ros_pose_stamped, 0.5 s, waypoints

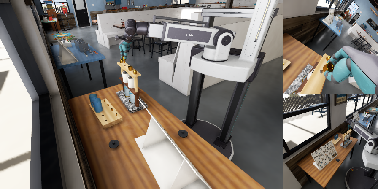R 420 -481 348, 3 0 -100, -32 -95 -1, 22, tips 15 28 122, 24 66 123, 7 66 123, -8 28 65, -17 31 57. Base. Camera 1076 342 683, -59 -60 -53, -69 72 -4
pose: {position: {x: 0.4202, y: -0.4806, z: 0.3479}, orientation: {x: -0.986, y: 0.164, z: -0.015, w: 0.003}}
gripper: {position: 0.0221}
thumb: {thumb_x: 0.0152, thumb_y: 0.0284, thumb_z: 0.1219}
index: {index_x: 0.0238, index_y: 0.0655, index_z: 0.1233}
middle: {middle_x: 0.0066, middle_y: 0.0656, middle_z: 0.1226}
ring: {ring_x: -0.0077, ring_y: 0.0284, ring_z: 0.0647}
little: {little_x: -0.0171, little_y: 0.0313, little_z: 0.0570}
base: {forward: 0.0000, left: 0.0000, turn_left: 0.000}

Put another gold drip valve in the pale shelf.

pose: {position: {x: 0.4202, y: -0.4806, z: 0.3388}, orientation: {x: -0.986, y: 0.166, z: -0.012, w: -0.002}}
gripper: {position: 0.0076}
thumb: {thumb_x: 0.0172, thumb_y: 0.0414, thumb_z: 0.1180}
index: {index_x: 0.0222, index_y: 0.0556, index_z: 0.1213}
middle: {middle_x: 0.0065, middle_y: 0.0613, middle_z: 0.1213}
ring: {ring_x: -0.0078, ring_y: 0.0284, ring_z: 0.0636}
little: {little_x: -0.0166, little_y: 0.0314, little_z: 0.0578}
base: {forward: 0.0003, left: 0.0001, turn_left: 0.000}
